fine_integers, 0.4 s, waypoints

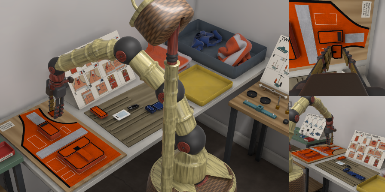R 713 218 116, 18 5 -98, 98 2 19, 41. Base. Camera -856 1086 1450, 60 -55 -58, -68 -74 1
71337,21777,11577,21150,21774,2557,4089,0,0,0

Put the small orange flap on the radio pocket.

73960,27091,9858,21889,22568,103,3059,43,13,1
